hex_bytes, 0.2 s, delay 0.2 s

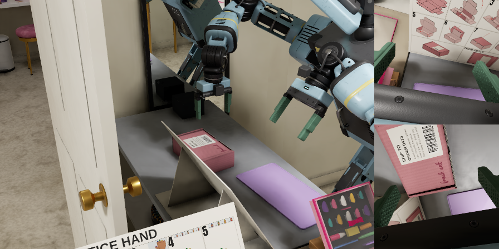R 70 684 1477, -2 100 -2, 88 2 47, 110. L 245 539 1059, -58 77 -28, -43 0 90, 110. Base. Camera 875, -2 44 90, 100 3 0

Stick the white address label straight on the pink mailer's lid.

800800800800800800000800800800800800800001800800800
